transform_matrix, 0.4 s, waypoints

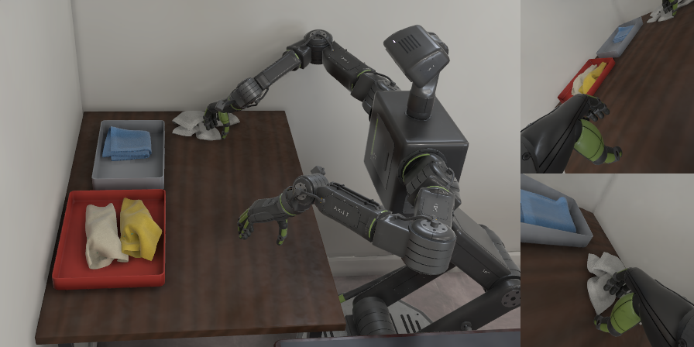R 507 -421 830, 5 -6 -100, 64 -76 8, 49, tips 15 15 124, 22 79 125, 4 79 125, -12 80 122, -28 82 109. L 431 200 903, 0 -6 -100, -85 53 -3, 64, tips 15 -7 124, 21 -86 125, 4 -86 125, -13 -87 121, -28 -89 109. Base. Camera 647 1441 1935, -13 -82 -56, -99 12 6
right matrix: 0.764 0.643 0.054 0.507 0.645 -0.762 -0.064 -0.421 0.000 0.084 -0.996 0.830; gripper: 0.049; thumb: 0.015 0.015 0.124; index: 0.022 0.079 0.125; middle: 0.004 0.079 0.125; ring: -0.012 0.080 0.122; little: -0.028 0.082 0.109
left matrix: -0.526 -0.850 0.003 0.431 -0.849 0.525 -0.059 0.200 0.049 -0.033 -0.998 0.903; gripper: 0.064; thumb: 0.015 -0.007 0.124; index: 0.021 -0.086 0.125; middle: 0.004 -0.086 0.125; ring: -0.013 -0.087 0.121; little: -0.028 -0.089 0.109
base: 0.000 0.000 0.000

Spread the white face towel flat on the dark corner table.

right matrix: 0.763 0.645 0.046 0.507 0.646 -0.759 -0.078 -0.421 -0.015 0.089 -0.996 0.816; gripper: 0.052; thumb: 0.015 0.013 0.124; index: 0.021 0.080 0.125; middle: 0.004 0.080 0.125; ring: -0.012 0.081 0.122; little: -0.028 0.083 0.110
left matrix: -0.515 -0.857 0.005 0.431 -0.855 0.514 -0.067 0.200 0.054 -0.039 -0.998 0.903; little: -0.027 -0.088 0.110
base: 0.001 0.000 0.000
